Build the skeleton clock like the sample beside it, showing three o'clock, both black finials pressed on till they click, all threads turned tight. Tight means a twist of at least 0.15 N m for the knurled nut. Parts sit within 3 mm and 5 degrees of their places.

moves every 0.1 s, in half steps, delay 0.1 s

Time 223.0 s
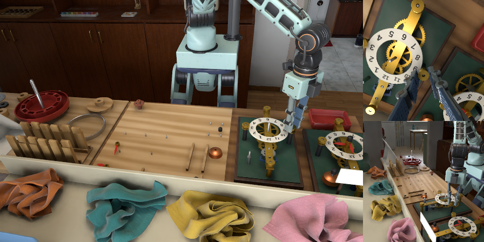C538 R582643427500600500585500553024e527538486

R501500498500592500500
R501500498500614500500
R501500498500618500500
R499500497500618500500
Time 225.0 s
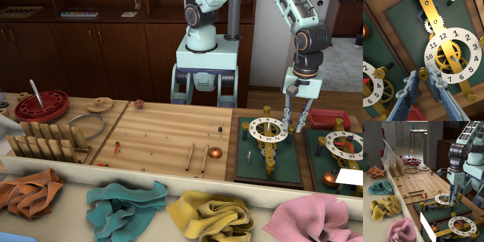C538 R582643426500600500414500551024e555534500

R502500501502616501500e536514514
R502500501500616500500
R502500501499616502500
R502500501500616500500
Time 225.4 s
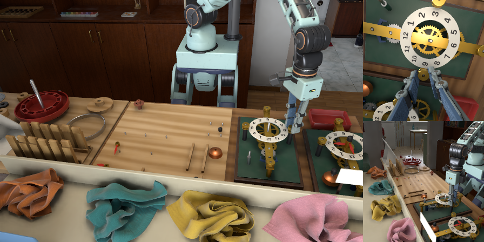C538 R582643426500600500486500599024e562536503

R502500501500616500500
R503500499500616500500
R503500499500616500500
R501500498500616500500
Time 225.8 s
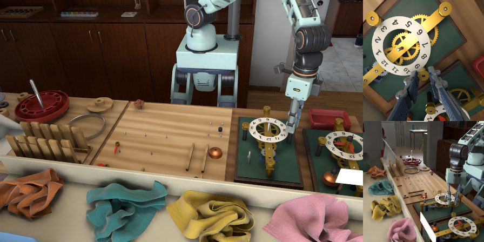C538 R582643427500600500567500574024e568539506

R501500498500608500500e531522511
R501500498500566500500
R501500498500524500500
hold
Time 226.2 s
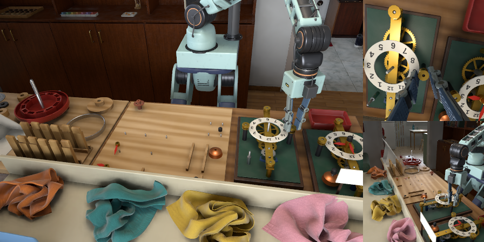C538 R582643427500600500598500520024e574543508

hold
R501500498500498500510
R501500498500498500508
hold
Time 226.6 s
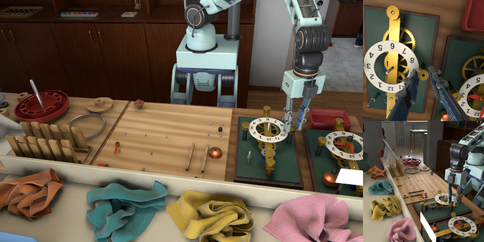C538 R582643426500600500598500520030e574543508

hold
R498500499500492500500
R500500500500454500500
R500500500500412500500
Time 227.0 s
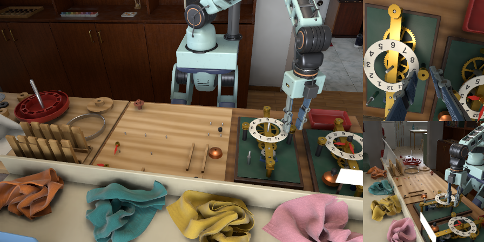C538 R582643426500600500596500527032e574543508

R498500499500394500500
R500498500500390500500
R500500500500388500500
R499500502500390500500
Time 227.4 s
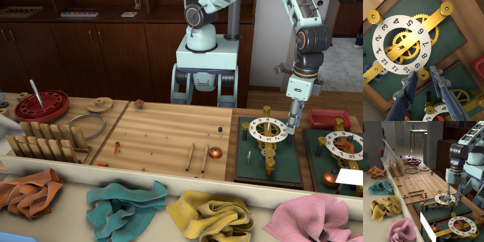C538 R582643426500600500548500588032e568539506

R500500500500392500500
R500498500500390500500
R500500500500390500500
R500500500501390498500
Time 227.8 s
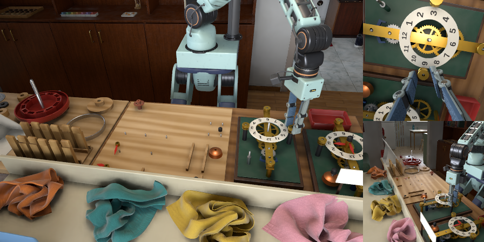C538 R582643426500600500467500594032e562536503

R499500502502390501500e477496487
R498500499500390500500
R502500501500390500500
R498500499500392500500
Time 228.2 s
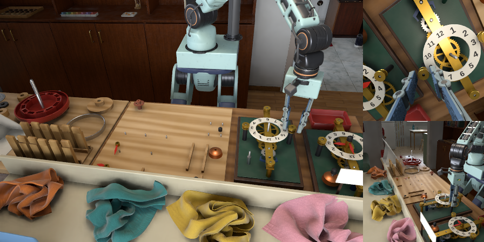C538 R582643427500600500407500538032e556534501

R500500500502390501500
R500500500502390501500
R500500500501390498500
R500500500501392498500
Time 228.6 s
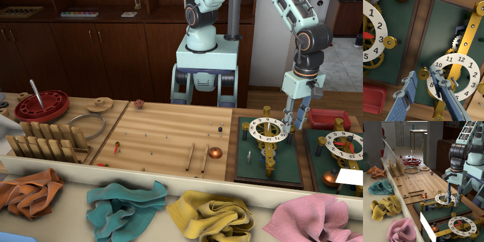C538 R582643427500600500410500456032e550534498

R500500500500392500500e481500490
R500500500500390500500
R500500500500390500500
R498500499500392500500
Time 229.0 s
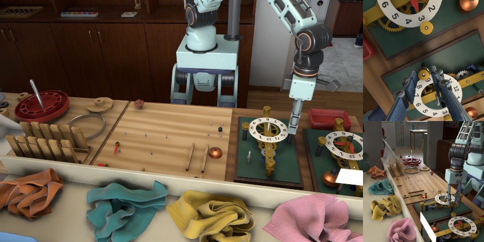C538 R582643427500600500472500404032e545533495

R500500500500390500500
R500500500500390500500
R500500500500392500500
R500500500500390500500
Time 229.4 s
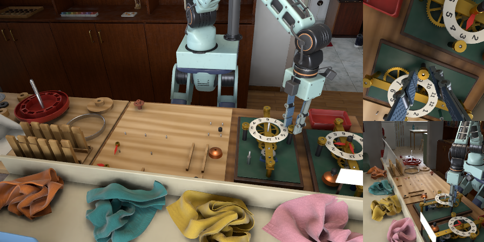C538 R582643427500600500553500415032e539534492

R500500500502390501500
R500500500502392501500
R502500501501392498500
R500500500501390498500
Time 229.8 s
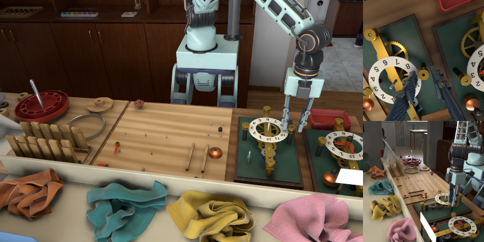C538 R583643427499600500596501472032e533536488

R500500500500390500500
R500502500500398500481e482508491
R500500500500438500500
R500500500500478500500
